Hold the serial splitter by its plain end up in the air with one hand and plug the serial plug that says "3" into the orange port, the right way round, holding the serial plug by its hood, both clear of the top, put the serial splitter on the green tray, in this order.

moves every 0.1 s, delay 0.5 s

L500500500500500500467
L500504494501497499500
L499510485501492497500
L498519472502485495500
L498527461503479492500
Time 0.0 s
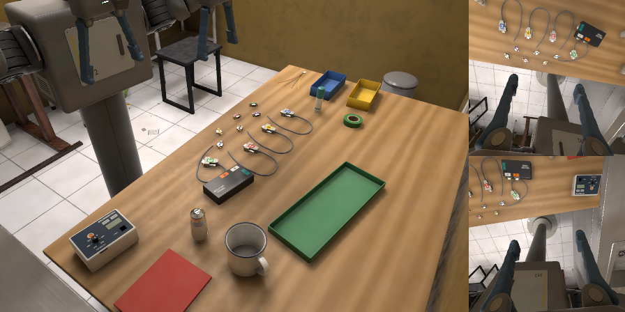C539 R431586427500600500443500418124e373542370 L487594475500600500444500417124e518552549

L498533452504474490500
L497537446505471489500
L497538443504470488500
L496540442503469488500
L496540442502469487500
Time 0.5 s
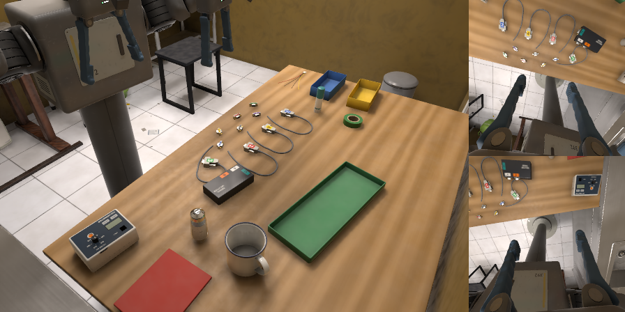C539 R431586427500600500443500418124e373542370 L486599468504600502455504411091e519552540

L496540442502469486500
L497540441501470485500
L497540441500470484500e468521429
L497540441499471483500e464525432
L496540442498471483500
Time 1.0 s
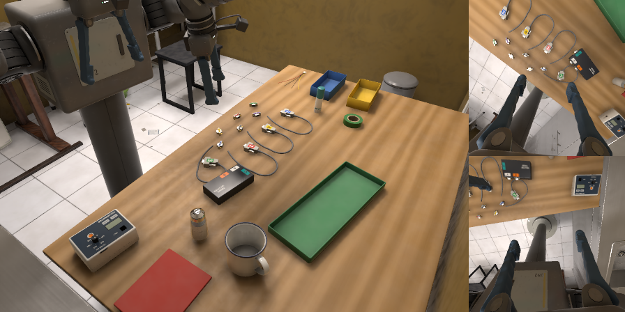C539 R431586427500600500443500418124e373541371 L485615443518597515501515401091e515553510

L497540444498472483500
L497540447498473484500
L499539456498478486500
L501538468498483489500
L503535481498490492500
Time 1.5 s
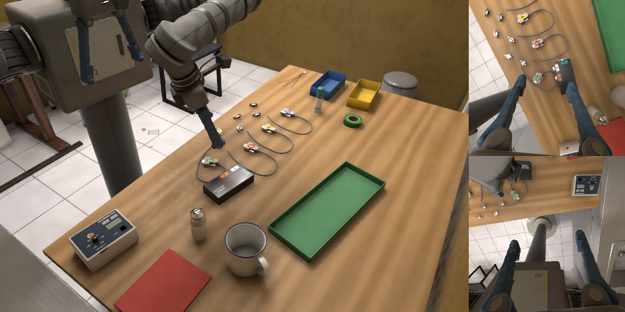C539 R431586427500600500443500418124e373541371 L483631420530592527544511411091e501561480

L504531492
L504523498
hold
L501505501499500500500
hold
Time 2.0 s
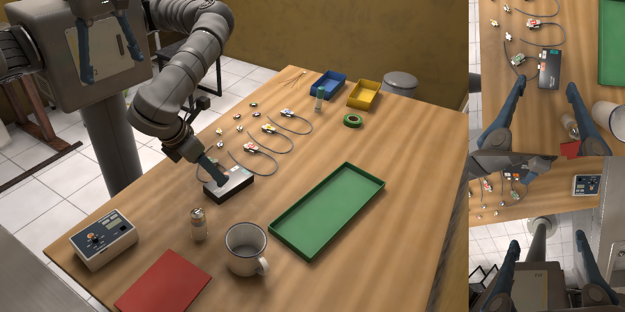C539 R431586427500600500443500418124e373542371 L483645406536587535567502426091e484573462

hold
hold
hold
L502508502
L504517504
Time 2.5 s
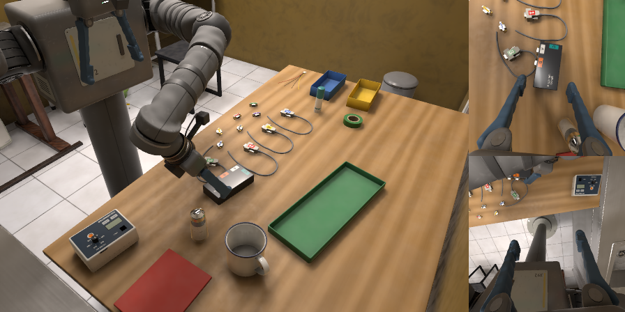C539 R431586427500600500443500418124e373542370 L484651405537587534568500427091e484577461

L506525506
L506527506
L504524504e505519502
L502520502
L501513501
hold
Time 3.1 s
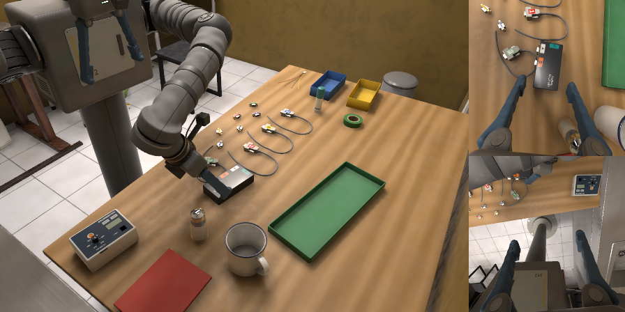C539 R431586427500600500443500418124e373542370 L485655406537587534568500427091e485579462

L500502500
L500500500500500500460
L500500500500500500460
L500500500500500500460
hold
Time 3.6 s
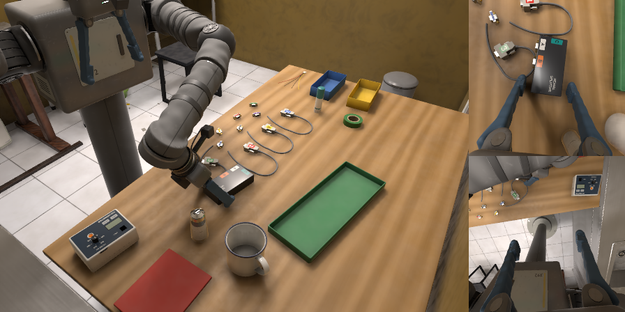C539 R431586427500600500443500418124e373542370 L486662407537587534568500427091e486585462

hold
L500500500500500500460
L500500500500500500490
L500500500500500500490
L500500500500500500490
hold
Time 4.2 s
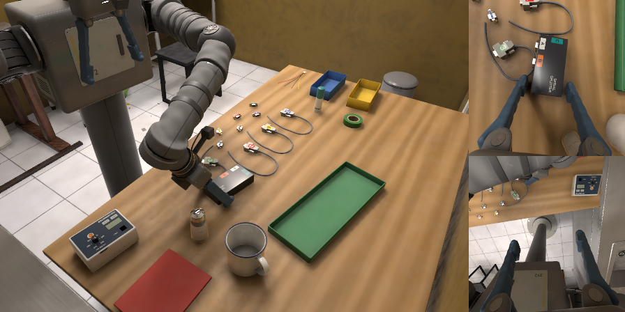C539 R431586427500600500443500418124e373542370 L486663407537587534568500427065e486585462

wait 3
R508509502499498498460 L498490498
R517520503498495495460 L496478497
R529534506497492492460 L494462495
R538544508497490490460 L495451495501498500500
R545551509496488488460 L502444499501493500500
R548555510496487487470 L512443506500486500500
R550557511495486486500 L527453517499478500500e512474514
R550558511495486486500 L538465526499471500500
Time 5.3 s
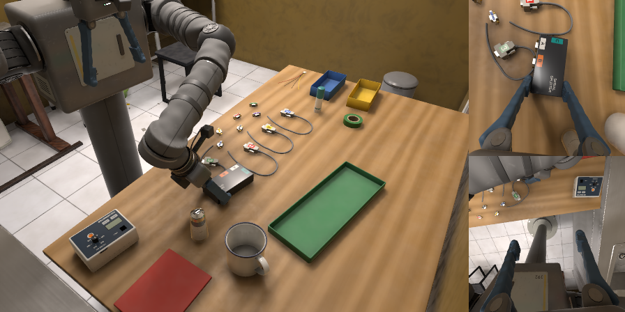C539 R434589428503600499446501416110e376544370 L485659407537587534568500427064e486581462

R551558511495486485500 L546476532499467500500
R550558511496486485500 L548481534499465500500
R550557511496486485500e527541502 L549484534499465499500
R550557511496487485500e526543504 L549485534499466499500
R548557510496487486500e525543505 L547486532500467500500
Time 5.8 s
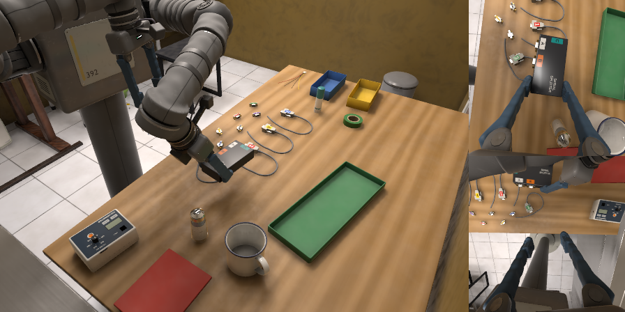C539 R452610431519598495461503408054e389555370 L489639409531587538579499438064e488569465

R545555510496488487500e522542506 L544486530500469500500
R538551508496490489500 L539488527500473500500
R530547505497493492500 L534489523499477499500
R521539502498496495500 L527492519499482499500
R513532500 L521493514500485499500
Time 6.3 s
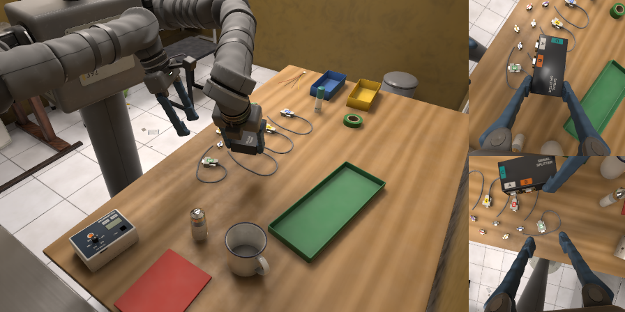C539 R474635436540592494481502402054e400570371 L510631423508588547599499486064e498566476

R507520500500499498500 L513496509
hold
hold
hold
R500501499
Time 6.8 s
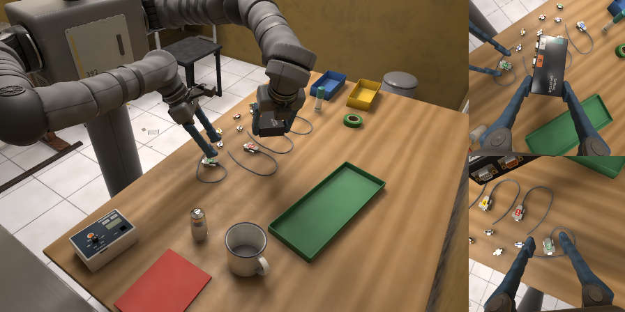C539 R485652438549587495491500400054e406583374 L523627432493589546599499517064e504566482

hold
hold
R500500500
R500500500500500501500
R498502500500500505500
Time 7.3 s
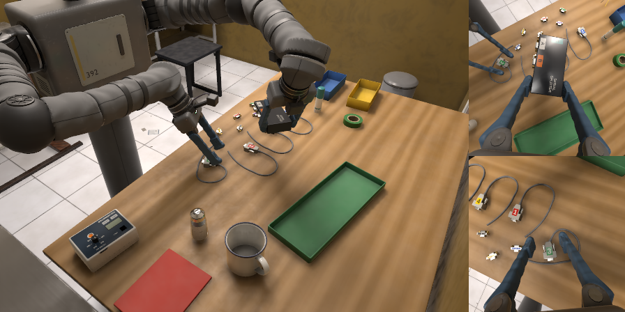C539 R486656438550586496491500400054e406585374 L526626434491588546597498522064e504565483

R497504500501500511500
R494506500501500518500
R492508501502500524500
R491508501502500526500
R491508502503500527500e522495520
R491508501503500525500e521498520
R492509501502500521500e519501518
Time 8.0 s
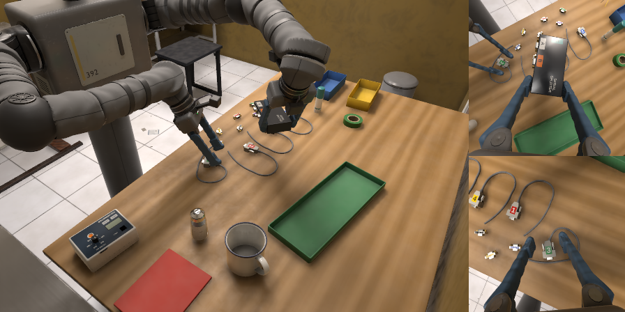C539 R485657438542591496491500400054e408584375 L525626434491588546597498522064e504565483

R494512501501500515500
R497514501501500509460
R498512500500500505460
R499507500500500502460
R500503500500500500460
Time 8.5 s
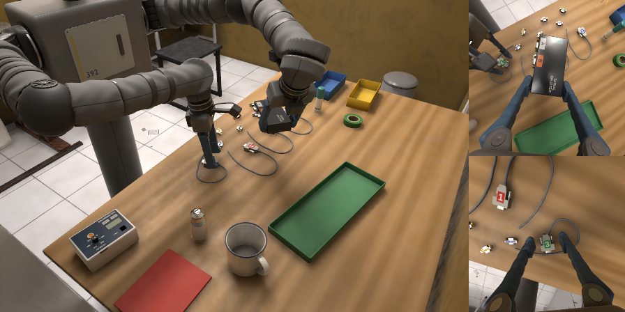C539 R482661438506600499491500400054e417581382 L525626434491588546597498522064e504565483

R500500500500500499468
hold
R500500500500500500500
hold
hold
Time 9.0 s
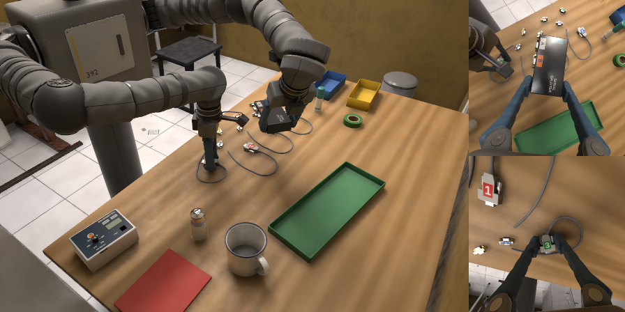C539 R481664438499600500491500400031e419583385 L525626434491588546597498522064e504565483

hold
hold
hold
R501489499 L496500500499494500500
R501475497 L492500500498488500500
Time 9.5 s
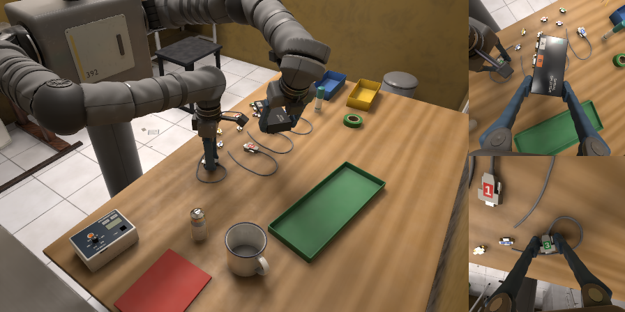C539 R481664438500600500491500400031e419583385 L525626434491588546597498522064e504565483

R502458493500501500500 L486501502497480500500
R503447488500503500500 L480501505497475499500
R506442478500510500500 L477501507497470499500
R509443468500517500500 L475501508497467499500
R510455458500526501500 L474501506496465500500
R511468453500531501500e487488491 L475501503497464500500
R511480453500535501500 L476500500498464501500
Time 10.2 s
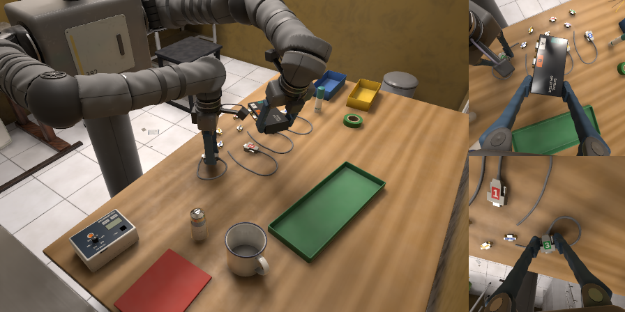C539 R481654436500600500490500400031e418576384 L522627434484590541592498539064e508567487

R510486455500537500500 L478500496500464502500
R509489458499537500500 L479500493501464504500
R508489460499538500500 L480500491502465505500
R508489461499537500500 L481500489502466506500
R508489463500537500500 L482500488502468506500
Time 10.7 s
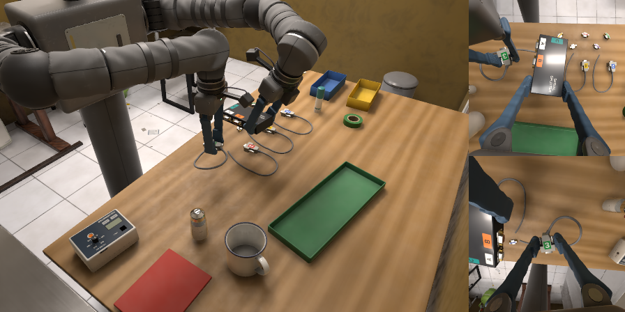C539 R485637421500600501458500409031e412567381 L512627436470592525564500577064e517577501

R507489464500537500500 L485500488502471506500
R507489467499537500500 L488500488501475505500
R505489476499536500500 L491500488501480504500
R504490488499533500500 L493500488501485504500
R501493508499524500500 L496500490501491503500
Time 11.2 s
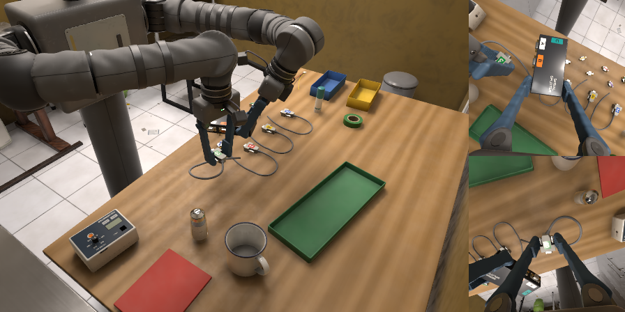C539 R489632405500600501418500442031e410567379 L504627432456590509521501598064e520591506

R499496523500515499500e504502502 L499500492500495501500
R498498531e504503503
R497499529500502500500e504503503
R498499519
R499500510
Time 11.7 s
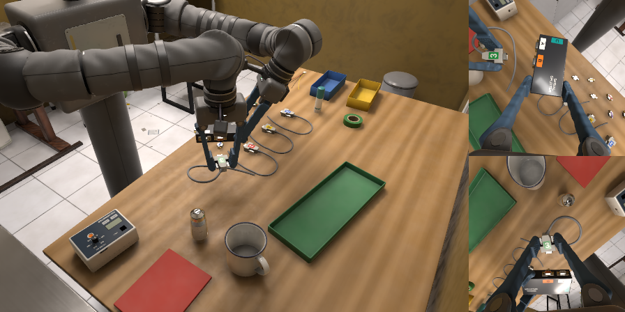C539 R491628397500600500401500487031e409566379 L500627427450587497494499600064e519599507

hold
hold
hold
L500500500500500501500
hold
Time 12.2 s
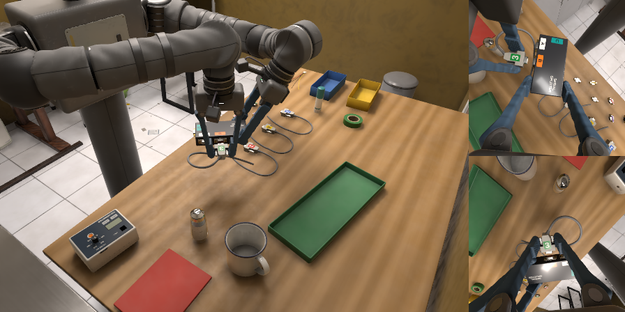C539 R490628406500600500400500492031e411566380 L500627426451587496492500600064e519600506

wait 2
R500500502
R500500504500501499500
R499500506
R499500505
R499500504
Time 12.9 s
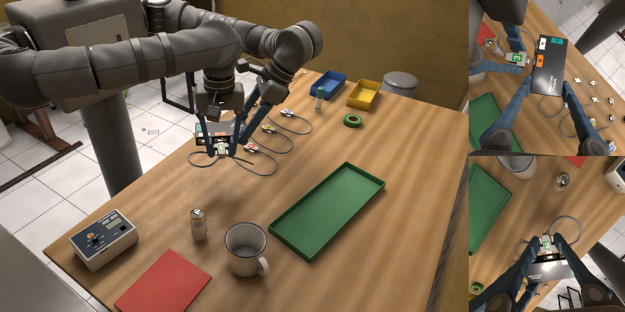C539 R490628406500600500400500492031e411566380 L500628426450587496492500600064e519600506

R500500504 L500499499500499500500
R500500505 L500499498499498500500
R500500506501500500500 L500500497499497500500
R499500507 L500500496499496500500
R499500509 L500500494499496500500
R499500511 L501499493499495500500
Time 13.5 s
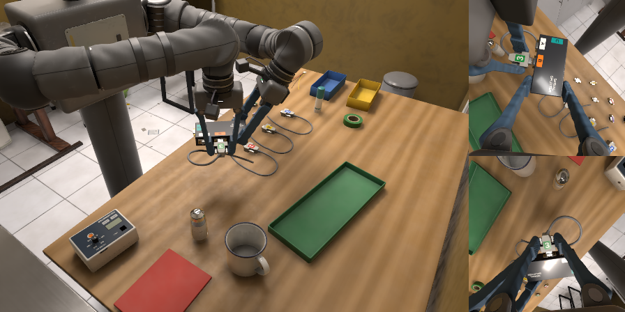C539 R490628408501600500400501493031e411567380 L500628426450587496492500600064e519600506

R499499513502499501500 L501499492498494500500
R499499514 L501499492
R499499513 L500500492498494500500
hold
L500500493
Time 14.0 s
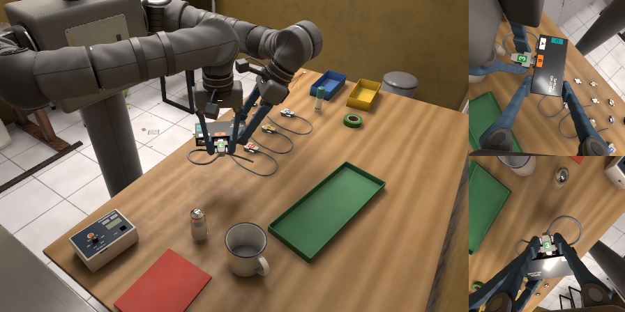C539 R490628409501600499400501494031e411567380 L500628426450587495490500599064e519600506

R500499507 L500500497499498499500
R500499504502500500500 L500500499500500499500
R501499501501500500500 L500500502500503499500
R501499498500500500500 L499500504501505500500
R501500497 L499501505501505500500
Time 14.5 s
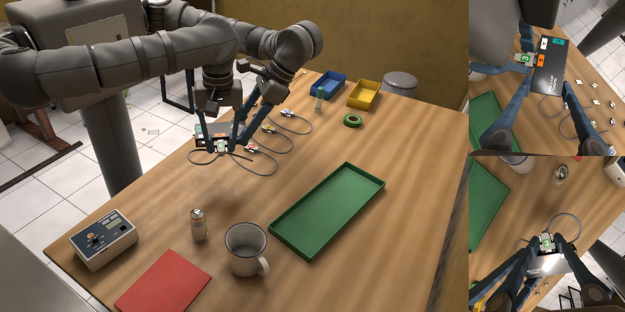C539 R490628410500600500400500493032e411566380 L500627425450586493487500599064e519601506

L498501505
R501499495
R501499494
hold
hold
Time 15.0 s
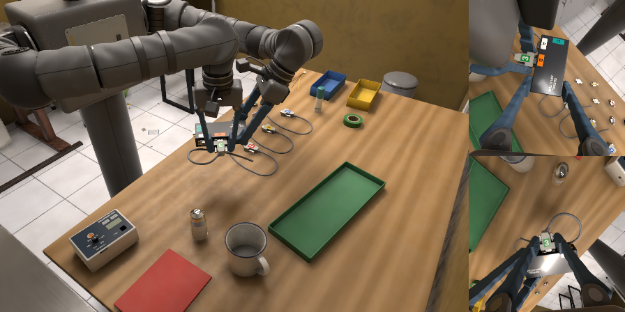C539 R490628411500600501400500493031e412566380 L500627426451587495490500599064e519600506

hold
R501499497498501499500 L499500502501502500500
R500499500497502498512 L500500500500500500500
hold
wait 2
R500498500
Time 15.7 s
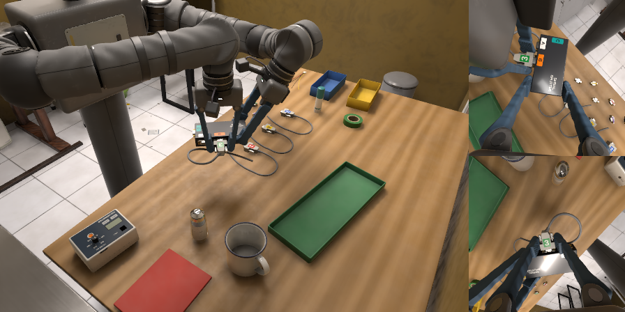C539 R489628411500600501400500492031e412567380 L500627426451587495490500600064e519600506

R499489501 L500499500
R498478499
R492469490
R484467477 L502499499500499500500
R474475462 L510500493499496500500
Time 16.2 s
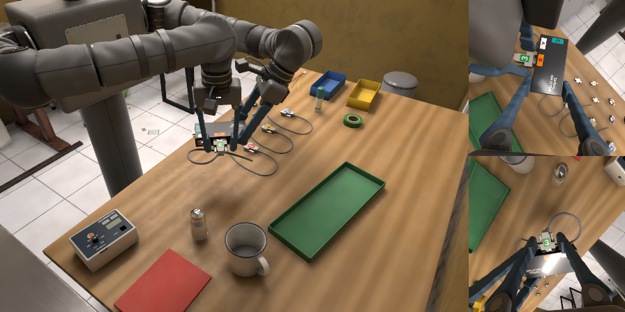C539 R489628411502600498400502494043e411566380 L500627426451587495491500600064e519600506

R467485452 L522501485497491500500
R464493447 L537502476495485499500
R464498448e458502474 L548502468494480498500
R468500453 L557503463493476497500
R472500460 L562502459492474497500
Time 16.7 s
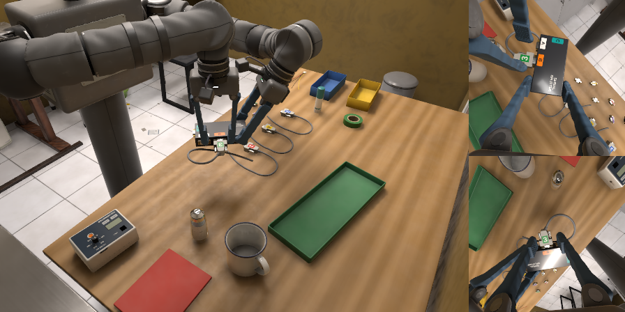C539 R486618407502600498400502494043e406560378 L501627426451587495490500599064e519600506

R477500467 L565503458492473496500e491500479
R482500475 L566503458491473496500
R489500484 L566503458492473496500
L566506459492473496500
L560516462493475496500
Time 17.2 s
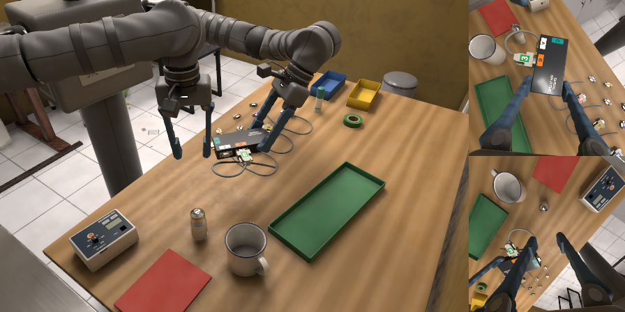C539 R472616386502600499400502494043e389560368 L519628413457587476464508593064e517599502

L551528468493478496500
L534539478495485497500
R500500500 L519543488
L508540495
L503533498
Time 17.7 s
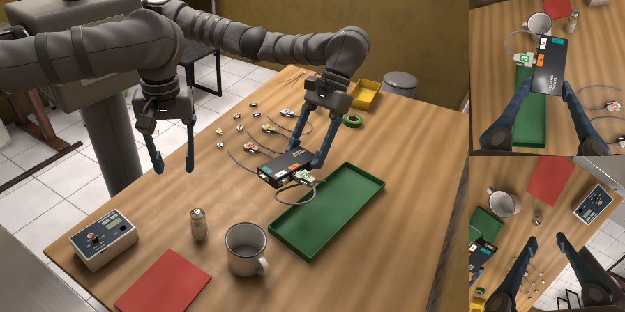C539 R467616379502600499400502494043e384559366 L543630398471585456437517575064e512595490

L501521499
hold
L500503500
hold
hold
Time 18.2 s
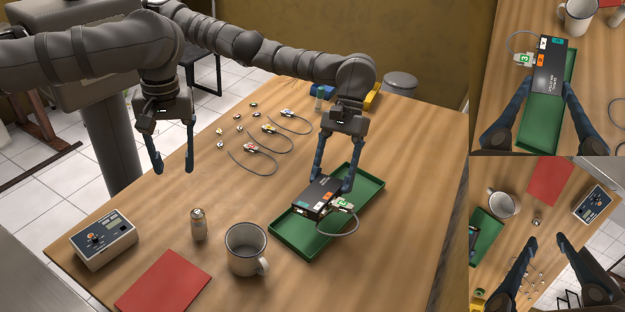C539 R467616379502600498400502494043e384559366 L554645391481583448426523563064e508599485

hold
hold
L500511500
L501521501
L500527501
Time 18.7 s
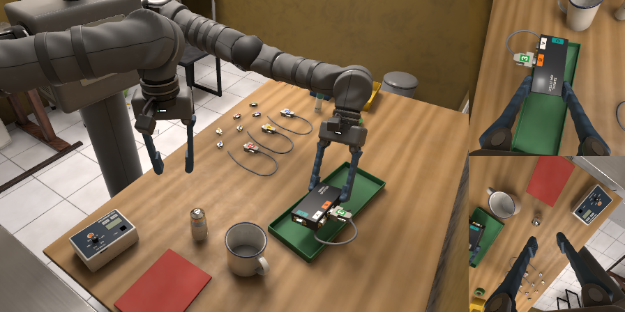C539 R467616379502600498400502494043e384559366 L554649391482583448426523563064e508600485

L501525500
L500520500500500499500
L500517500500500499512
L500511500
L501506500500500500500
hold
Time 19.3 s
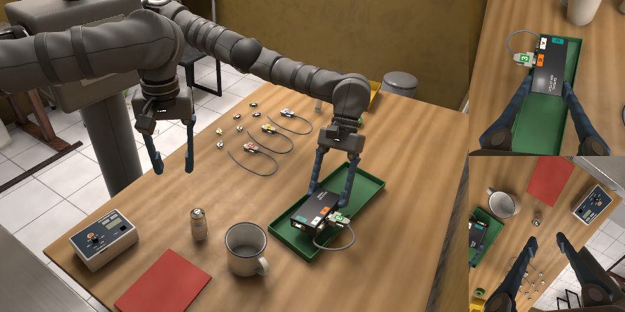C539 R467616379502600498400502494043e384559366 L554656392481583448426523563064e507602485

hold
hold
hold
L500493502
L501482504
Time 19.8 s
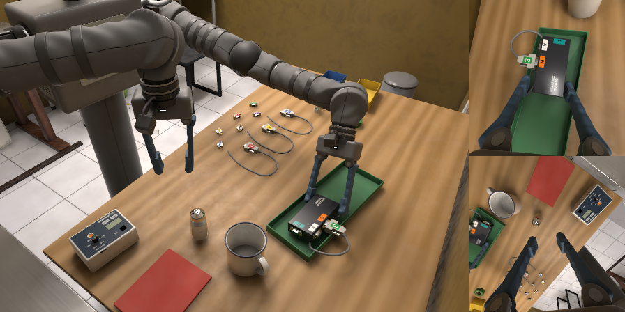C539 R467616379502600498400502494043e384559366 L554660391482583448426523563076e506603484

L503465508
L504452511
L505442514e513486516
L505438517
L506439517
L506444517
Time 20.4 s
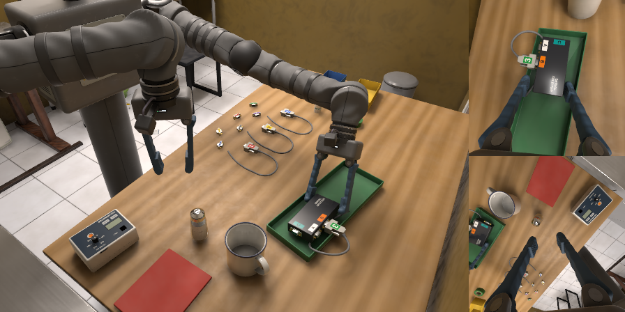C539 R467616379502600498400502494043e384559366 L554655392482583448426523563076e508603486

L504453514
L503462512
L502475507
hold
hold
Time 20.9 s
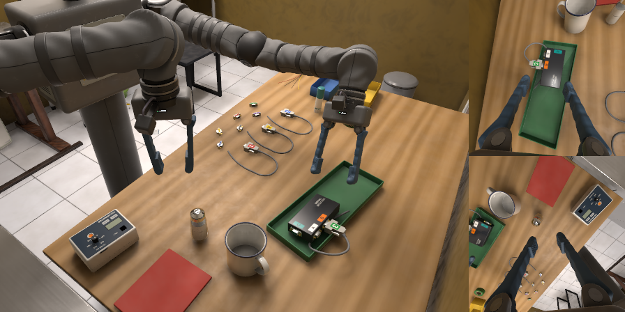C539 R467616379502600498400502494043e384559366 L557632399482583448426524563076e513596492

hold
hold
hold
hold
hold
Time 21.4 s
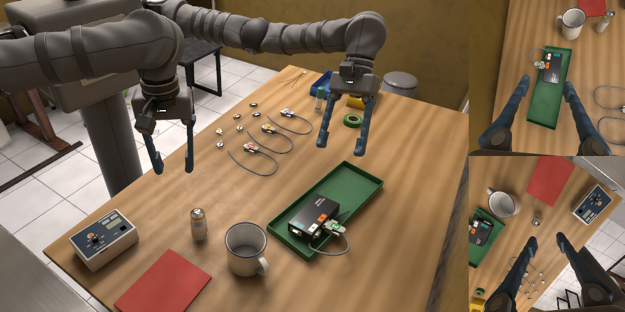C539 R467616379502600498400502494043e384559366 L558622401482583448426523563076e514590494

hold
hold
hold
hold
hold
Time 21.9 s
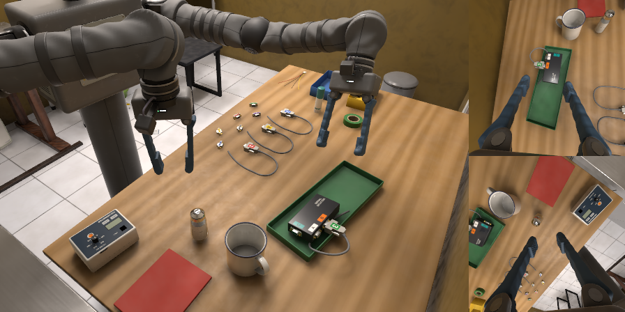C539 R467616379502600498400502494043e384559366 L558622401482583448426523563076e514590494

hold
hold
hold
hold
hold
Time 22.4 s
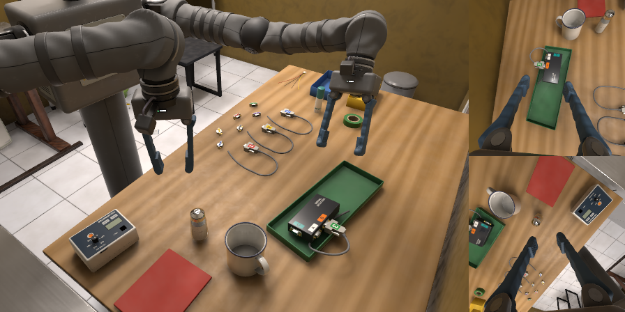C539 R467616379502600498400502494043e384559366 L558622401482583448426523563076e514590494

done
